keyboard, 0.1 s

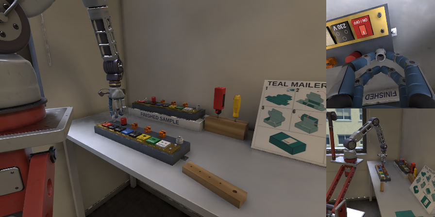R -249 246 830, 1 100 0, -67 1 75, 21, tips 18 -18 147, 18 19 147, -18 6 143, -18 -6 143. Camera 324, 0 25 97, 100 1 0

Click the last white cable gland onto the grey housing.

> f3 x15
